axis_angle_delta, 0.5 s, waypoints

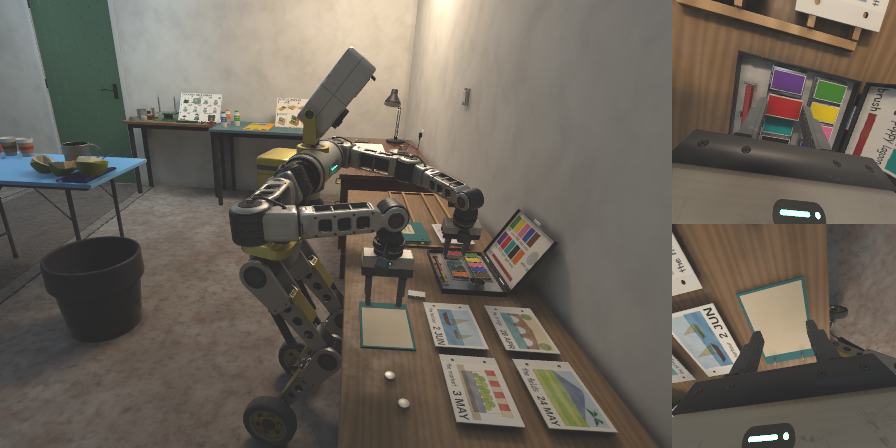R 343 -426 97, 0 0 -100, -98 -19 0, 60. L 522 8 45, -6 30 -95, 98 19 0, 46. Base. Camera 402 -1204 596, -21 90 -38, 97 24 4

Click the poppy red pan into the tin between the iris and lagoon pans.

right position: 0.0 0.0 0.0; rotation: 0.14 -0.55 0.82 0.1
left position: 0.0 0.0 -0.2; gripper: 3.6
base: 0.0 0.0 0.0
